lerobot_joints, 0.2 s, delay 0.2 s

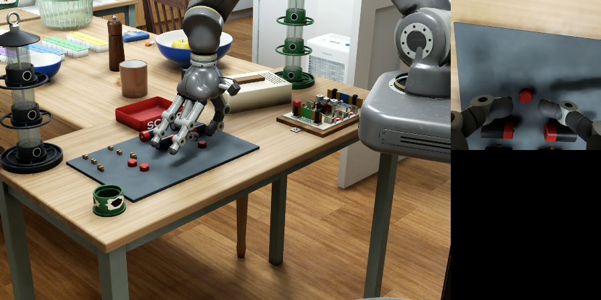R joints 25 37 29 115 -37 39 -58, 550 5 795, 1 4 -100, 34 94 4, 30, tips 0 -28 158, 30 125 157, 0 26 160, -30 124 157. Torso joints 702. Base. Camera -20 1280 1403, 34 -84 -42, -93 -37 1
{"j1.pos": 24.7, "j2.pos": 37.5, "j3.pos": 28.6, "j4.pos": 114.8, "j5.pos": -37.4, "j6.pos": 39.0, "j7.pos": -58.4, "grip.pos": 20, "thumb_x.pos": 0.0, "thumb_y.pos": -28.1, "thumb_z.pos": 158.1, "index_x.pos": 30.3, "index_y.pos": 124.9, "index_z.pos": 156.9, "middle_x.pos": 0.0, "middle_y.pos": 25.6, "middle_z.pos": 160.0, "ring_x.pos": -30.3, "ring_y.pos": 124.2, "ring_z.pos": 157.0, "t1.pos": 701.8, "forward.pos": 0.0, "left.pos": 0.0, "turn_left.pos": 0.0}

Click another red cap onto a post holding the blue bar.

{"j1.pos": 23.3, "j2.pos": 39.5, "j3.pos": 27.0, "j4.pos": 114.7, "j5.pos": -38.2, "j6.pos": 36.6, "j7.pos": -56.6, "grip.pos": 20, "thumb_x.pos": 0.0, "thumb_y.pos": -28.8, "thumb_z.pos": 157.3, "index_x.pos": 30.3, "index_y.pos": 124.3, "index_z.pos": 156.7, "middle_x.pos": 0.0, "middle_y.pos": 25.8, "middle_z.pos": 160.2, "ring_x.pos": -30.3, "ring_y.pos": 124.3, "ring_z.pos": 156.9, "t1.pos": 701.8, "forward.pos": 0.0, "left.pos": 0.0, "turn_left.pos": 0.0}
